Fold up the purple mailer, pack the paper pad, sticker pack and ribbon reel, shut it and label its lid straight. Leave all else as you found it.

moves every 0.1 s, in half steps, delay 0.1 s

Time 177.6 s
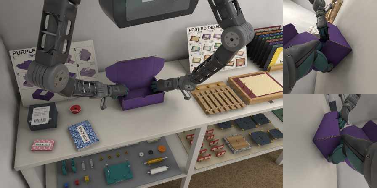C541 R531720512474573563404482480005t513540622i521558623m504562624r487565621e598607464 L476718494498583555409521465018t512467622i521435624m504433623r487434621e431617405

L503512504514498499500t505480493i499510497m500502500r500499500
L503510504509498500500r501503499
hold
hold
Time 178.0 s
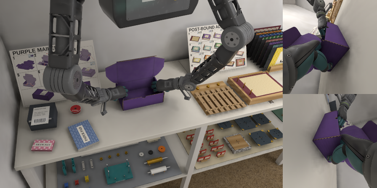C541 R531720512474573563404482480005t513540622i521558623m504562624r487565621e598607464 L476719493498578563410525465015t511464621i520436624m504433624r487433621e441617402

hold
L505506507
hold
L503506506504500500500
L502508505508498502500
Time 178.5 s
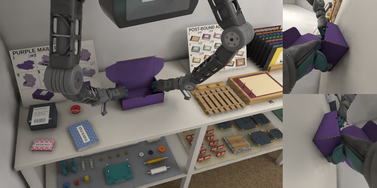C541 R531720512474573563404482480005t513540622i521558623m504562624r487565621e598607464 L476719494497577563410525465014t511464621i520436623m504434624r488433621e442617402

L502508505510498503500
L502508505510498503500r500503499
L502510505507498504500
L503512506507498504500
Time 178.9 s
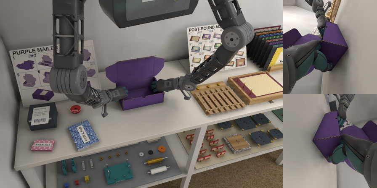C541 R531720512474573563404482480005t513540622i521558623m504562624r487565621e598607464 L476719493495574567410526465014t511464621i520437623m504434624r488433621e447617402

L503514506506500506500
L502514505508500506500
L502516505508500506500r500502500
L503518506508500506500r500501500
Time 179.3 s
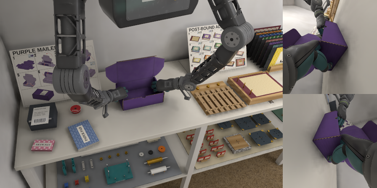C541 R531720512474573563404482480005t513540622i521558623m504562624r487565621e598607464 L476719494492573568410524464012t512464621i520439623m504435623r488434621e448617402

L503520506509500509500
L504522505510502510500i500503499r500498500
L504524505510502510500
L504524505r500499500
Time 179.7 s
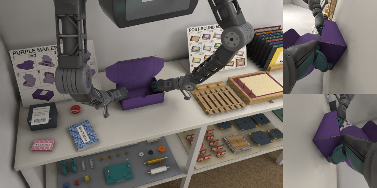C541 R531720512474573563404482480005t513540622i521557623m504562624r487565621e598607464 L475720494489572568409521463009t511463621i520444621m504435623r488434621e450616401

L504526505510502510500r500502500
L504528505512504511500
hold
Lr500498500
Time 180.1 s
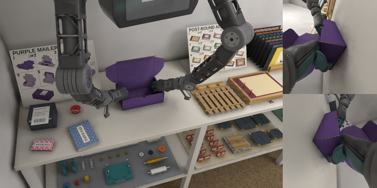C541 R531720512474573563404482480005t513540622i521557623m504562624r487565621e598607464 L475720494487573567409519463008t511463620i520444621m504435623r488435621e450616401

Lr500497501
hold
L504526505512502507500r500501500
L503518506509502500500
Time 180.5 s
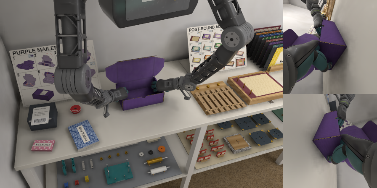C541 R531720512473573563404482480005t513540622i521557623m504562624r487565621e598607464 L475720494487573567409518463008t511463620i520444621m504435623r488433622e449616401

L503512506506504492500
L503510506507504495500r500499500
hold
Lr500499500
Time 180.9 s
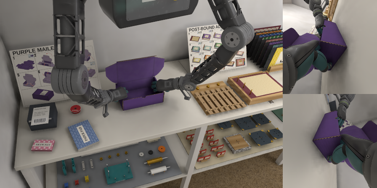C541 R531720512474573563404482480005t513540622i521557623m504562624r487565621e598607464 L475720493491575566410521463009t510463620i520443622m504435623r488434621e447617401

L503510506r500501500
L502510505505504498500
L498506504505504496500
L494502499506504494500
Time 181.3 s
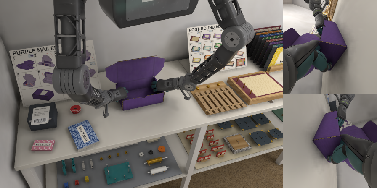C541 R531720512474573563404482480005t513540622i521557623m504562624r487565621e598607464 L475720493491574566410522463009t510463620i520443622m504435623r488434621e447617401

L494504499t507479492i500508498m500506499r500503499
L496508500507504499500
L496512498508504502500
L496516498509502505500t506479492i500507498
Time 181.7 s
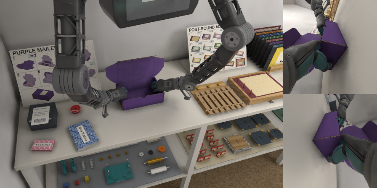C541 R531720512474573563404482480005t513540622i521558623m504562624r487565621e598607464 L475719493492573567410524463005t512462621i521444622m504439623r488436621e448617401

L496518498510502507500r500502500
L496522498509504509500
L498524499510504512500
L498526499510504512500t506479491m500502499r500503499
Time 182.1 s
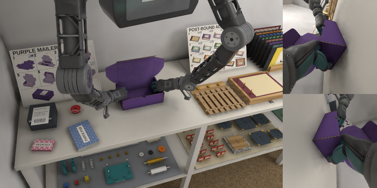C541 R531720512474573563404482480005t513540622i521558623m504562624r487565621e597607464 L475719493489572568410522462005t512461621i521444623m504439623r488436621e450616401

hold
Lr500503499
hold
L498526499
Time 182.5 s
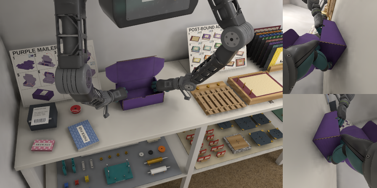C541 R531720512474573563404482480005t513540622i521557623m504562624r487565621e598607464 L475720493488573568409520463004t512461621i521444623m504439623r488436621e450616401

Rt504517493i499494498m500498499r500497499
R499510502505496503500t501506498i500498499m500499500r500499500
R499504502499494502500t500499500i500501500m500501500r500501500
R498496504492494498500t500497500i500503500m500503500r500504500
R497486505485494494500t501496500i500505500m500506500r500505500
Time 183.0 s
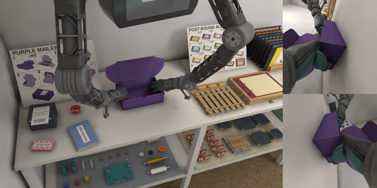C541 R530720512473576559404482479008t512537622i521559623m504562624r487566621e601607467 L475720493488573568409520463004t512461621i521444623m504439623r488436621e450616401

R499474506478494491500t502479501i500519501m500515501r500515500
R502464505473494486500t502462500i500533501m500528501r500523501
R506446494471492482500t502462500i499540499m500524502r501520501
R506428485470492484500t501478500i499533496m500518500r500516500
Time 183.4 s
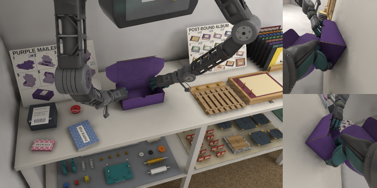C541 R530716512476585547404485478045t514518624i521578625m504578625r487580622e611604476 L475720493488572568409520463004t512461621i521444623m504439623r488436621e450616401

R507422479470492484500t500494500i500510499r500508499
R509428480473492483500t500501501i500494502
R508454489482494488500i500488503
R507484495t500501500
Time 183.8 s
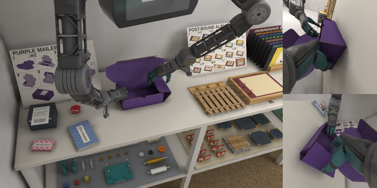C541 R530699508486596525404493474087t515497624i521601625m504596625r487596622e626593508 L475720493488572568409520463004t512461621i521444623m504439623r488436621e450616401

hold
hold
hold
R502500501
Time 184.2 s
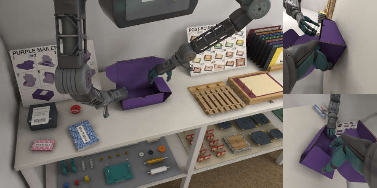C541 R531699507487596523404493474083t515498624i521596625m504596625r487596622e626593509 L475720493488572568409520463004t512461621i521444623m504439623r488436621e450616401

hold
R504500502
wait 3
R526502527486500509500t500513500i500488500m500488500r500488500
R547504552475498516500
R559508556473496522500t500512500i500489500m500488500r500488500
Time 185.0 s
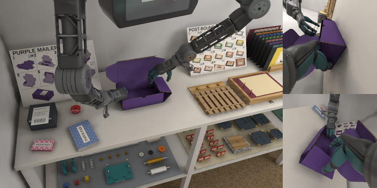C541 R532699509484597520404489474079t515500624i521593626m504594625r487594622e627591512 L475720493488572568409520463004t512461621i521444623m504439623r488436621e450616401

R550516529473496526500t500501500i501500500m500498500
R538526513473496529500t500508500i500496500m500497500r500495500
R519534508475496530500t500504500i500495500m500495500r500496500
R499538502477494531500i500496500m500495500
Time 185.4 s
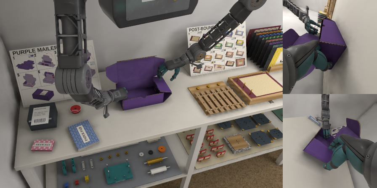C541 R541703516463593498410464476055t515513624i521583626m504583625r487581622e625591523 L475720493488573568409520463004t512461621i521444623m504439623r488436621e450616401

R484534496480494530500t500501500m500499500r500498500
R473518490486496522500t500513498i500493499m500497499
R468500488494498511500t500501500i500498500m500499500
R472492489501498498500t500506500i500495500m500497500r500495500
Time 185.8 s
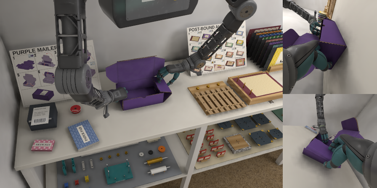C541 R536708514447584486419445479043t515520624i521577625m504578625r488579622e618601522 L475720493488572568409520463004t512461621i521444623m504439623r488436621e450616401

R473488490503500490500t500494501i500502501m500500501r500499500
R479490493505500482500i500501500r500501500
R480496491506500480500t500495500
R482504495509500480500
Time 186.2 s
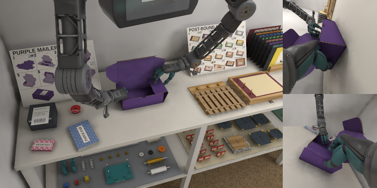C541 R531706513452587487416451478046t515516625i521577626m504578625r488577622e619600523 L475720493488572568409520463004t512461621i521444623m504439623r488436621e450616401

R485512494508502481500
R487516495510502481500t500501500
R489520494511502479500t500502500
R491520495512502481500t500503500
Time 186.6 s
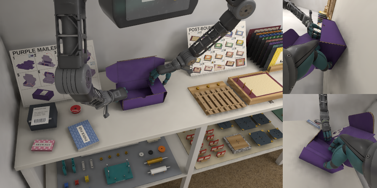C541 R527709512467594494409467476050t515513624i521577625m504578626r487578622e618600525 L475720493488573568409520463004t512461621i521444623m504439623r488436621e450616401

R493520496513502484500t500503500
R497512496507502490500t500503500
Rt500503500
R504502500t500504500
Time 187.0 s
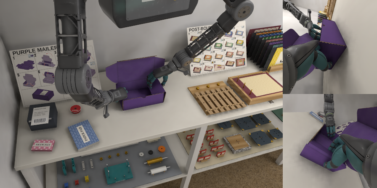C541 R526712511476597501406477475049t515514625i521577625m504578626r487578622e617601525 L475720493488573568409520463004t512461621i521444623m504439623r488436621e450616401

hold
hold
hold
R501506503508500493500t500501500m500494500r500495500
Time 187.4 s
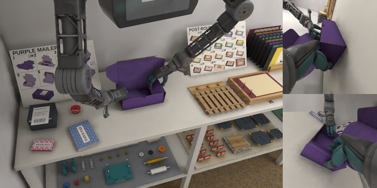C541 R526712511476597501406477475048t515515625i521578625m504578626r487578622e617602525 L475720493488573568409520463004t512461621i521444623m504439623r488436621e450616401

R499512506516502488500
R498516504521504491500t501506499i500497499m500499499r500494500
R503514499523504494500t501508499i500496500m500500499r500497500
R506514497525502500500t501508499i500495500m500499499r500497500
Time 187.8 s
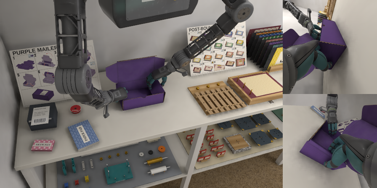C541 R526714512481598510404485475044t515516624i521577625m504574626r488573622e616603521 L475720493488573568409520463004t512461621i521444623m504439623r488436621e450616401

R507512499525502504500t501507499i500495500
R509512500523504508500t500508499i500495499m500497500r500498500
R509512500521504511500t500509499i500494499m500497500r500498500
R511512501522504514500t500509499i500494499m500497500r500498500
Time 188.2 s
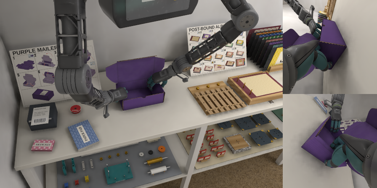C541 R527717513479593529404487474034t515524623i521572625m504573625r488570622e616605496 L475720493488573568409520463004t512461621i521444623m504439623r488436621e450616401

R511512501522504514500t501509499i500494499m500496500r500497500
R509510500520504513500t501509498i500493499m500496499r500497500
R508508502518504514500t501509498i499493499m500496499r500497500
R506506501515506515500t501509498i499493499m500496499r500497500
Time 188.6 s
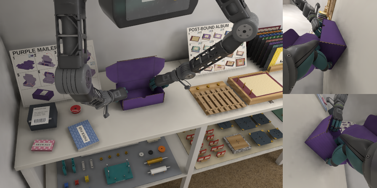C541 R529719513472587541405482474023t515530623i521567624m504569625r488567622e611606481 L475720493488573568409520463004t512461621i521444623m504439623r488436621e450616401

R505504498515506515500t502509498i499494499m500496500r500497500
R503504499512504511500t502509498i500494499m500496500r500497500
R500504500510502507500t502510497i500494498m500496499r500496500
Rt503512497i500494498m500496499r500496498
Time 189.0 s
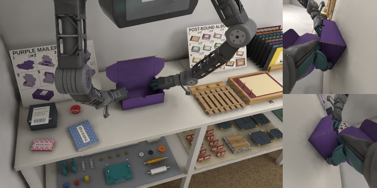C541 R530719513465578551406475475011t514536622i520560623m504563624r487564622e603608471 L475720493488573568409520463004t512461621i521444623m504439623r488436621e450616401

Rt503512497i500495499r500495498
Rt503513496i500495499m500497500r500495498
Rt503514496i500495499m500497500
R496500500501500503500t503516494i500494498m500496499
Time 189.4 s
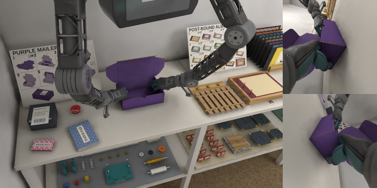C541 R530720513465577553406475475006t514537622i521556623m504560623r487563621e602608471 L475720493488573568409520463004t511461621i521444623m504439623r488436621e450616401

Rt504518494i500493498m500496499r501495498
R499502502504502502500t504519493i500492497m500495498
R504502502507502504500t504520492m500494498r501494498
R502502501509502505500t504520492i499491497
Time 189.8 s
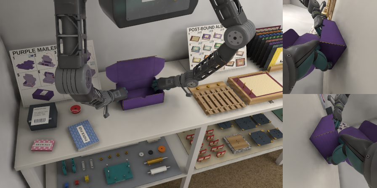C541 R530720513465576555406474475005t514538622i521556623m504560624r488563622e601608469 L475720493488573568409520463004t512461621i521444623m504439623r488436621e450616401

R502504501508502502500t505522491i499490496m501492497
R502506501509502500500i499489496
R502508501509502500500r500493497
R502510501509502500500
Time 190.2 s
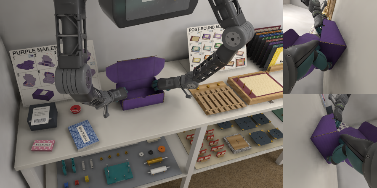C541 R530719513465574558406475475005t515538622i521556623m504560624r488563622e600608468 L475720493488573568409520463004t512461621i521444623m504439623r488436621e450616401

R502512501511502501500
R502514501512500499500t504524489m500493497r501495498
R502516501513500498500
R502518501514500499500e476514499
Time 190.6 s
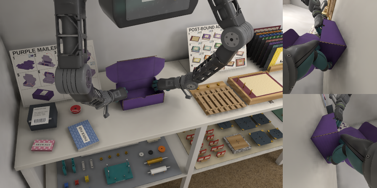C541 R530720513466573559406476476004t514538622i521556624m505559624r488563622e599608466 L475720494488573568409520463004t512461621i521444623m504439623r488436621e450616401

R502520501516502499500e475516500
R502522501517500498500
hold
R501524503515498497500
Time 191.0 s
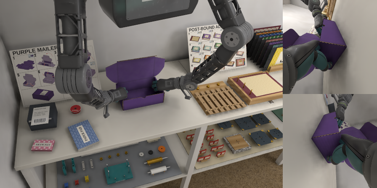C541 R530720513469573562405479477004t514538622i521556624m505559624r488563622e599608466 L475720494488573568409520463004t511461621i521444623m504439623r488436621e450616401

R501526503 L496526498
R501526503516500499500
hold
hold
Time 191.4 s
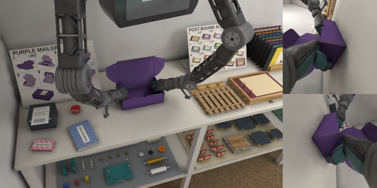C541 R530720513470573562405481476004t514538622i521556624m504559624r488563621e598608466 L475720494488573568409520463004t511461621i521444623m504439623r488436621e450616401

R501516503509498500500t503517493i499492497m500495498r500497499
R503506504500496500500t501505498i500498499m500499499r500499500
R502498505493494496500t500499500i500501500m500501500r500501500
R501488507486494493500t501497500i501503500m500503500r500504500
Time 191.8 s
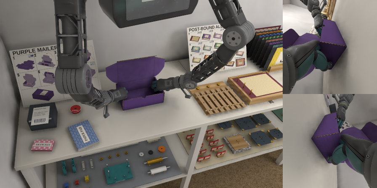C541 R530720513470575559405481476005t513538622i520556624m504560624r488563621e601607467 L475720493488573568409520463004t511461621i521444623m504439623r488436621e450616401

R500476509479494489500t501494500i500505500m500506500r500505500
R499462506474494484500t501479501i500516500m500517500r500517500
R505444496471496482500t501466501i500535499m500529500r500524500
R508430484471496482500t501470502i499540498m500524502r500522501
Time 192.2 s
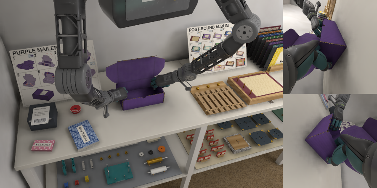C541 R530716514475585546404485474021t514530623i521565624m504567624r488570622e612604479 L475720494488572568409520463004t511461621i521444623m504439623r488436621e450616401

R509422478471496482500t501480500i500533496m500519500r500516500
R509426482473496483500t500492500i500508500r500509499
R511454488481498490500i501494502r500505499
Rm500501500
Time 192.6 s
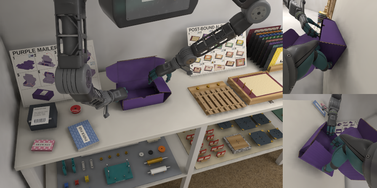C541 R531701510485595527404492474086t515499624i521605622m504595625r488594622e626593506 L475720494488572568409520463004t511461621i521444623m504439623r488436621e450616401

hold
Ri500498501
hold
L496528498515500510500
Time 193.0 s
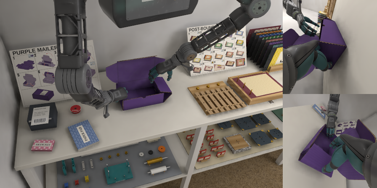C541 R532699509486596523404493475083t514498624i521596625m504596625r488596622e627592510 L475720494488572568409520463004t512461621i521444623m504439623r488436621e450616401

L496528498519500512500
L496530498520500513500
L496532498522500514500i499508497
L496534495523498512500
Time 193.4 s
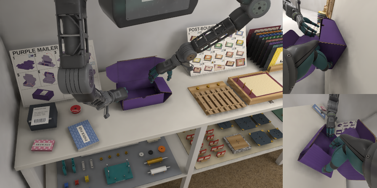C541 R531699509486596523404492474083t514498624i521596626m504596625r488596622e627592510 L475719494486570570409518464005t514461621i521443623m504439623r488436621e452616401

L504500500500500500500
hold
L497502510510498498500t504478491i500512496m500505499
hold
